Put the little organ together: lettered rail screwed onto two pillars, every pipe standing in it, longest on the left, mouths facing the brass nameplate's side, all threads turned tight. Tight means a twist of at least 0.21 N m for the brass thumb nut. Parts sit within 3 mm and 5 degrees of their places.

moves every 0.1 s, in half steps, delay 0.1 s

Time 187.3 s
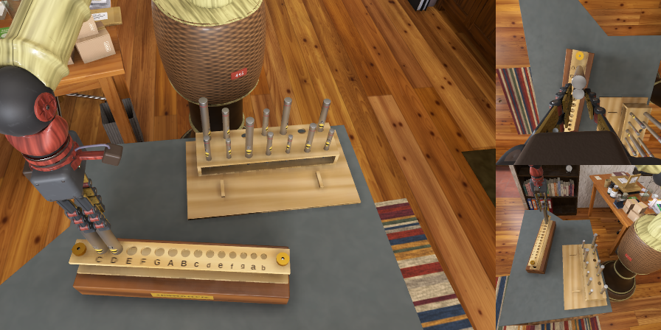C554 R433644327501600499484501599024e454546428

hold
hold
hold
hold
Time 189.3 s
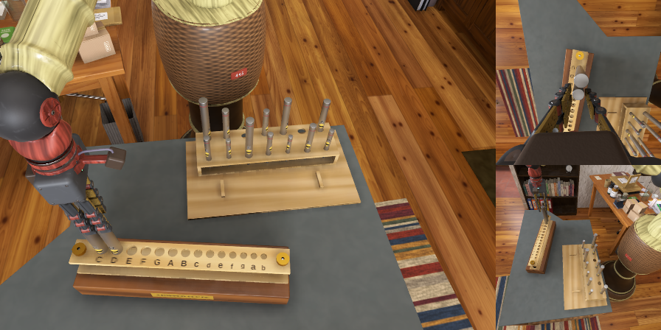C554 R433645327500600501484499599033e455548427

hold
hold
hold
hold
R502462504
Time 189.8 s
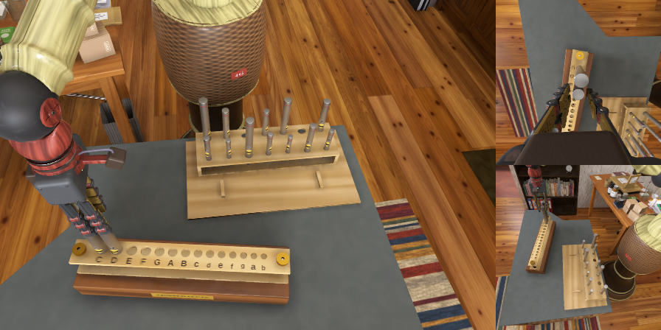C554 R433645327500600501484499599035e455548427

R503426507
R510398525497492501500
R519408555500482500500
R533450584500470500500
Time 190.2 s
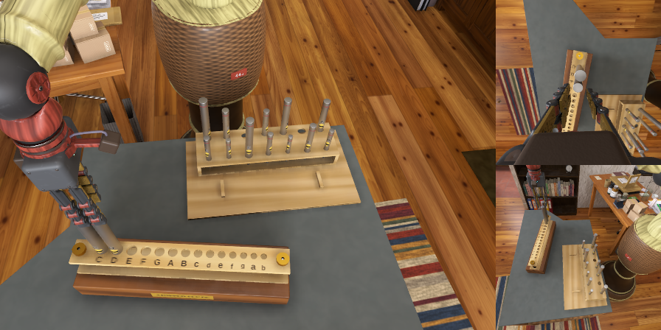C554 R434633328500600501482499598035e456542430

R543498605503460499500
R548530616503456499500
R548534616502456501500
R548534616500456500500
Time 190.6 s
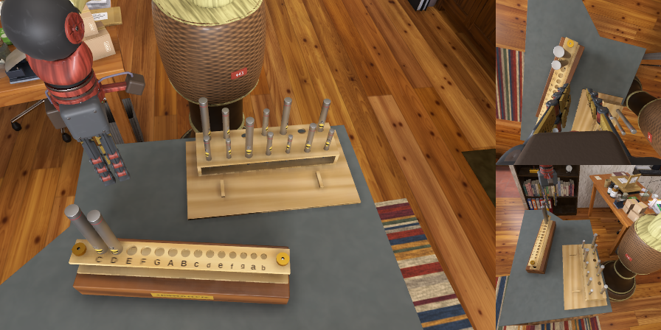C554 R442630347499600500458500591035e460524445

R547534617501456498500
R547532617503456499500
R547534617503456499500
R548532616503456499500
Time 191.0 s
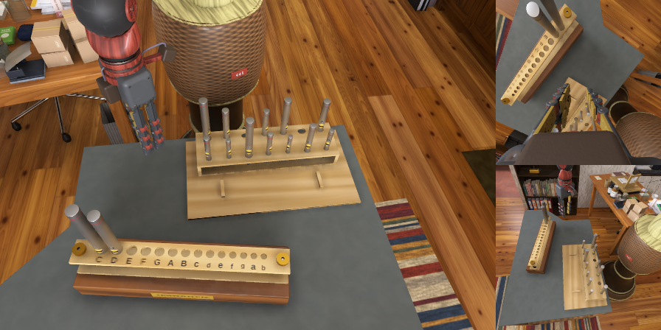C554 R451637368500600500435500576035e465513460

R548532616503458499500
R548534616501458498500
R547534615501456498500
R544532611500458500500
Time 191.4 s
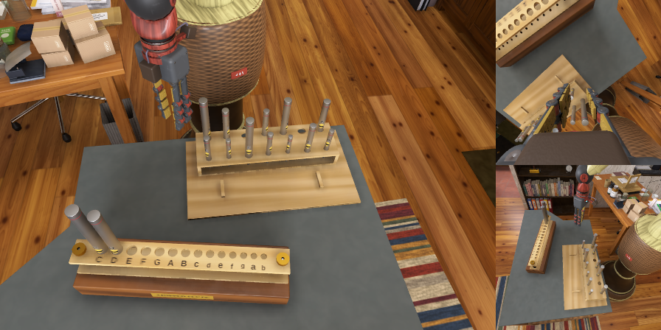C554 R462645394500600500413500549035e470507473

R543530605502460501500
R538526592503466499500
R529520572503474499500
R519512548501482498500
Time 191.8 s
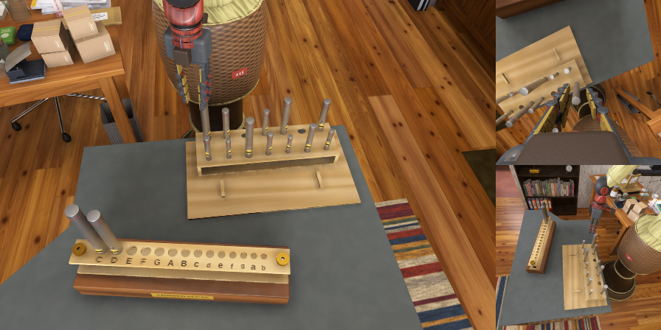C554 R471652415499600500402499522035e473504484

R512506529501488498500
R505500515
hold
R499498502
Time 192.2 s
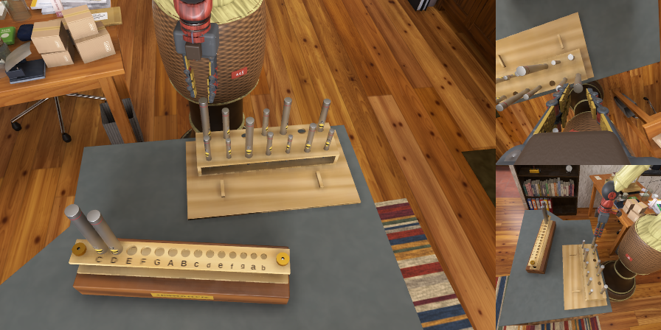C554 R474654422500600500401500512035e474503487

hold
hold
hold
R501512503
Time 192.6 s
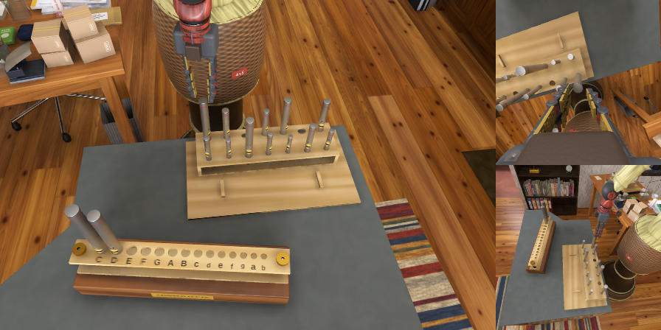C554 R474654422500600501401500513035e474503487

R501526503
R501536503
R500532500
R501520503
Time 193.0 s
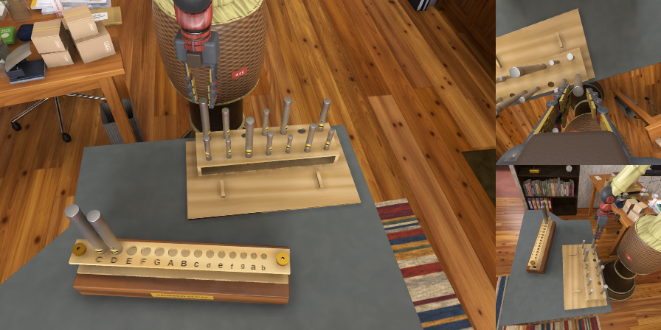C554 R474660422500600501401500513035e474505483

hold
hold
R499496504500500500465
hold
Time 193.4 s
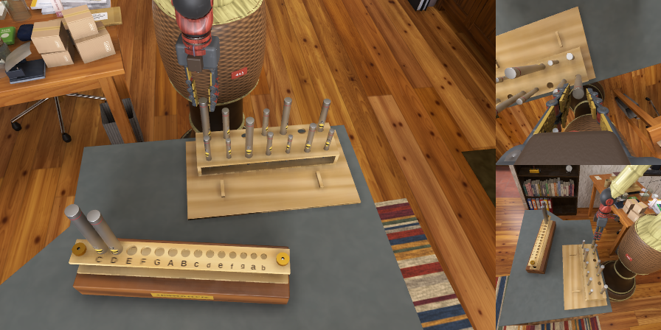C554 R474662422500600501401500513035e474506481

hold
hold
hold
hold
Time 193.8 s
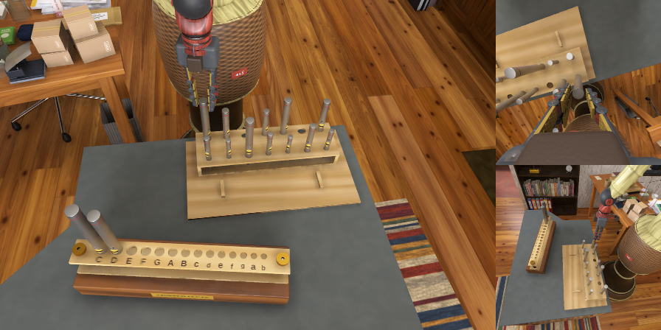C554 R474662422500600501401500513032e474506481

hold
hold
hold
hold
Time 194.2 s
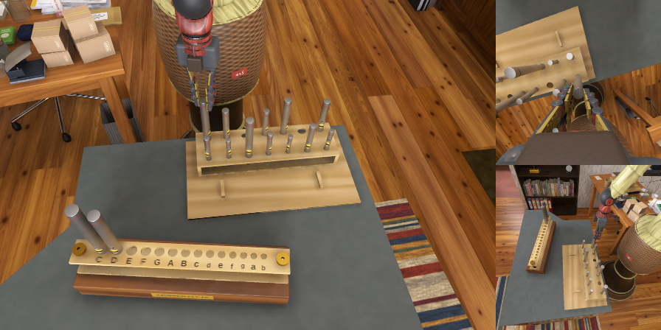C554 R474662422500600501401500513021e474506481

hold
hold
R499462502
R499424502
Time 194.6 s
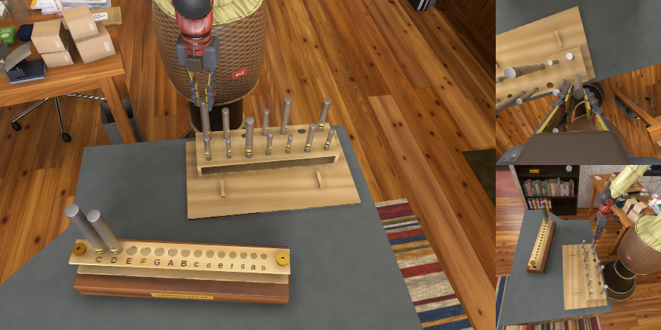C554 R474662422500600501401500513021e474506481

R497388498500502500500
R495380489500506500500
R484394451500520500500
R472424415502534501500
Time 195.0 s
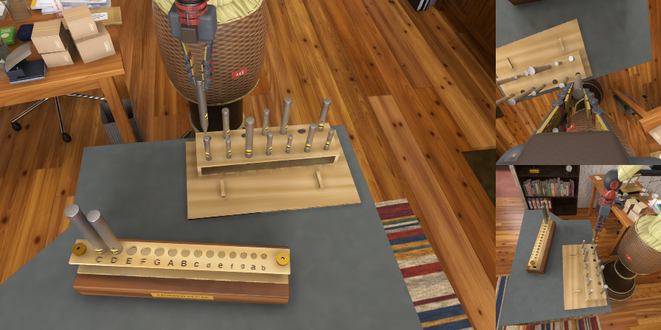C554 R473643421500600500401500514021e474499494

R463458385503542499500
R458480374500546500500
R455488375497548501500
R457486380497548501500
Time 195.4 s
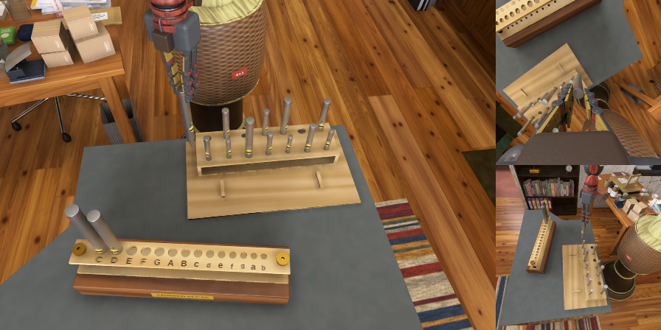C554 R467633400500600502409499541021e472501483

R458484382497548501500
R460484378497548501500
R459486377496548502500
R459486377496548502500
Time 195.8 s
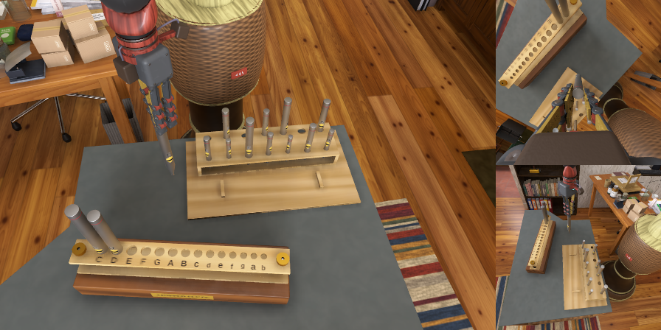C554 R457630372501600502431499572021e468509465

R460486378497548501500
R460486378497548501500
R460486383497548501500
R463488389497544501500
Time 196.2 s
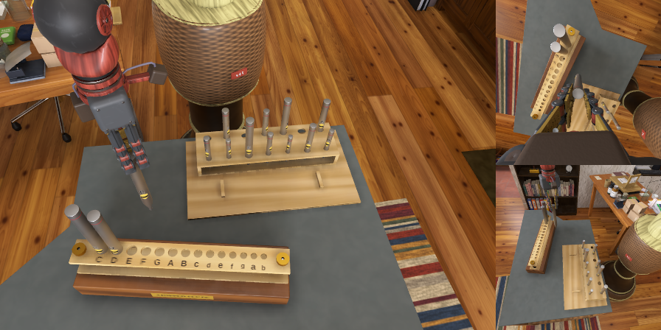C554 R448628346500600502459498591021e463522446

R471492406496538502500
R477500430496528502500
R488508461497516501500
R494514487497508501500
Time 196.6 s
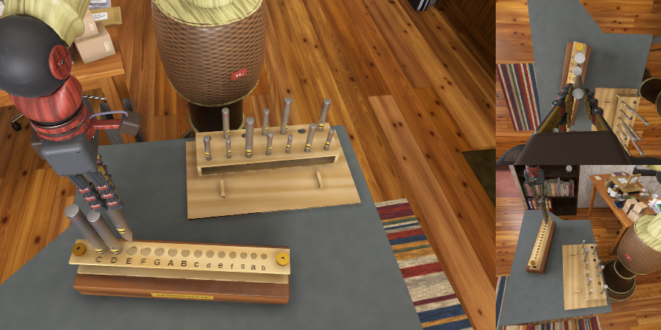C554 R442628327500600501482499598021e460539431

R500510500
hold
hold
hold
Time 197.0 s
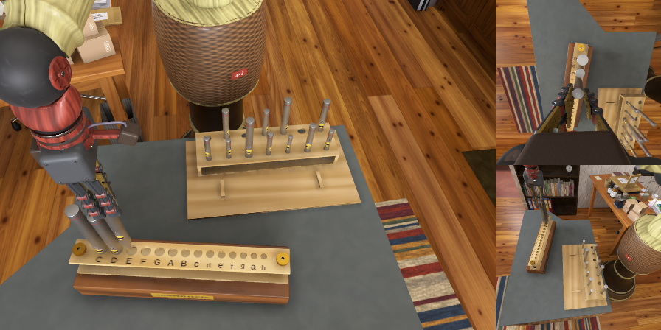C554 R442630326500600501484499599021e459542429

R501514503
R501532503
R499550504
R499554504
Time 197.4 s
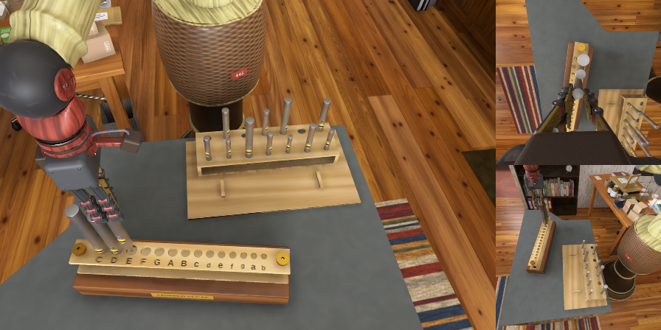C554 R442635326500600501484499599021e459543428

R501550506
R502540504
R502528504
R501522506
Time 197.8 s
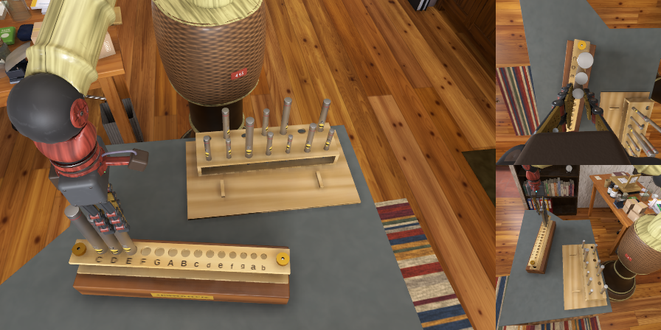C554 R442646326500600501484499599021e459547427

R499512504
hold
R501496503
hold
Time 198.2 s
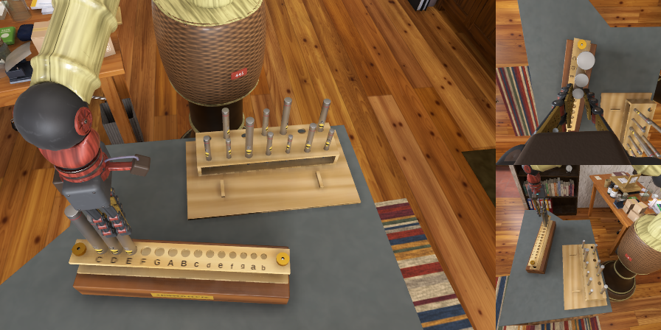C554 R442648326500600501484499599021e459548426

R502496504500500500513
hold
hold
hold
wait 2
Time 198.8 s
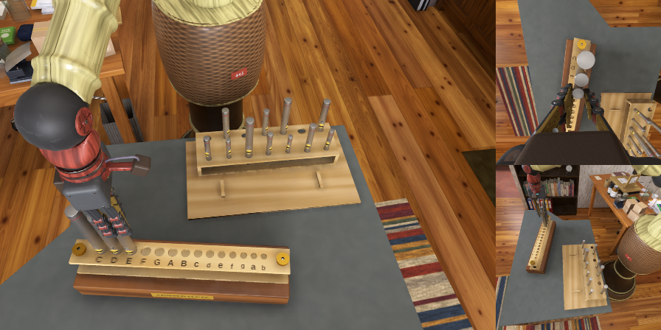C554 R442648326500600501484499599023e459548426

hold
hold
hold
hold
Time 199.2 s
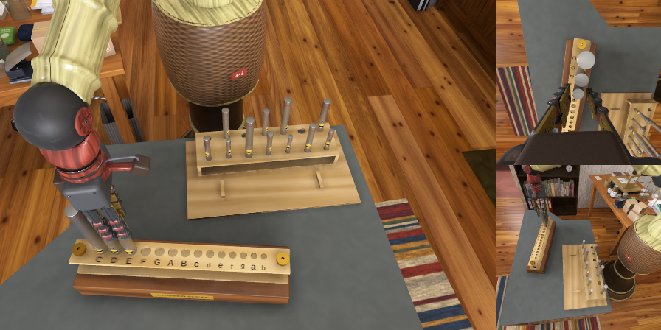C554 R442648326500600501484499599034e459548426

hold
hold
hold
hold
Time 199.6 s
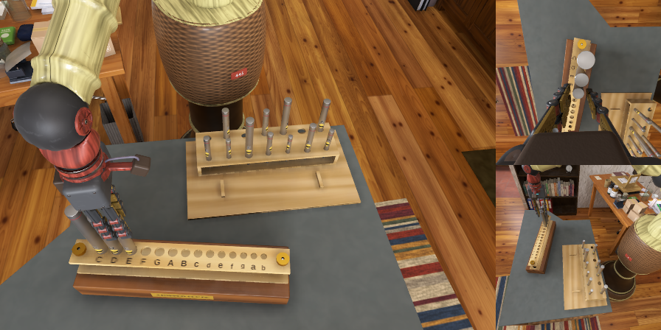C554 R442648326500600501484499599034e459548426

R501462503
R503428507
R515398522
R532408545
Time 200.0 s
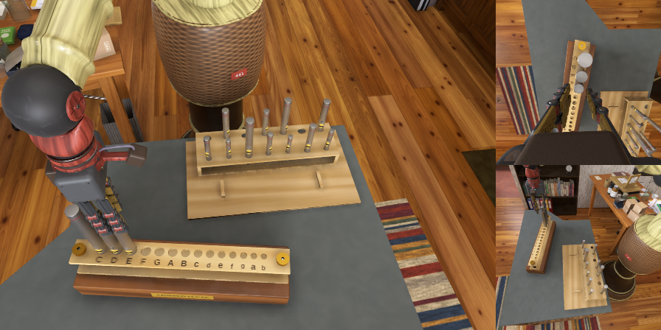C554 R442642326500600501484499599034e459545427

R555444570
R572492591
R580522600
R578526599
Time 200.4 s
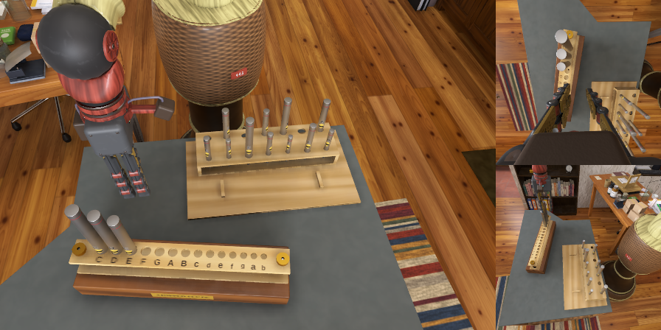C554 R452631339500600500484500599034e464529439

R577528598
R577528601
R577526601
R577526601
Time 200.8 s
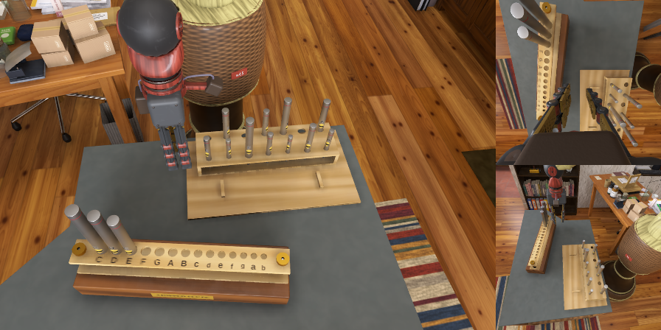C554 R470638361499600500484500599034e472518452

R578526599
R578528599
R578528599
R578528599
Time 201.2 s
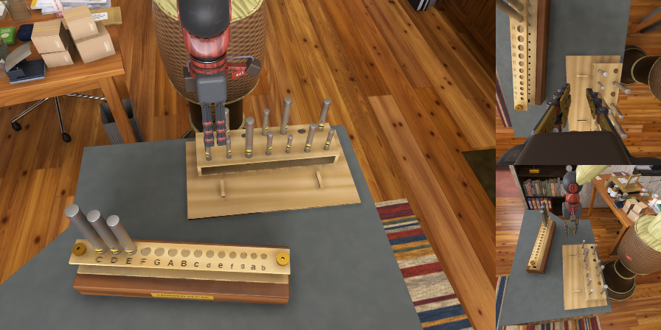C554 R486645381499600500484500599034e479512463

R576526596
R570524589
R558524576
R542526556
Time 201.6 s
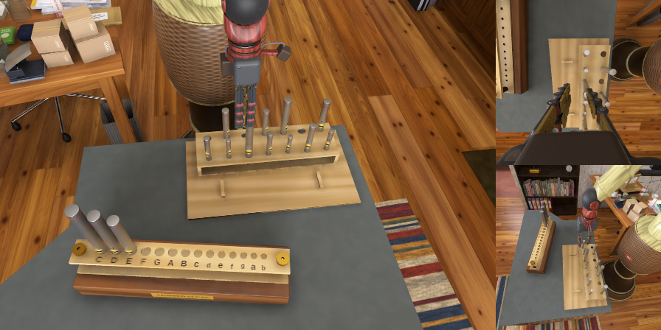C554 R501651400499600500484500599034e485508473

R524526533
R509520511
R501510503
hold
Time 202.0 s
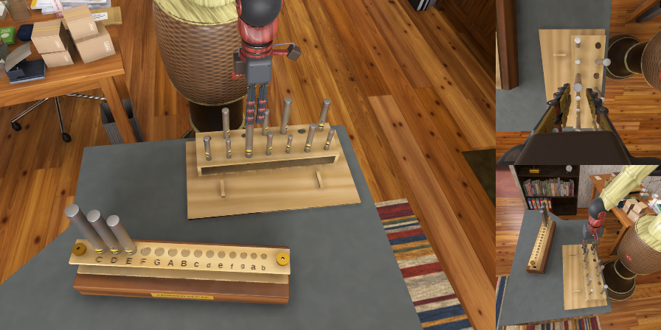C554 R506656406499600501484499599034e488509474

hold
hold
hold
R499498502
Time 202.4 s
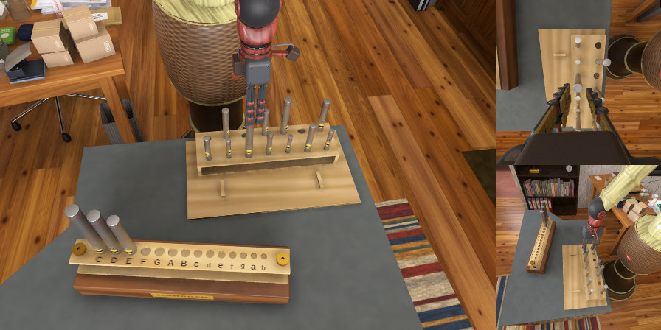C554 R506656406500600501484499599034e488509474

hold
R497498501
hold
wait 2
R499512502
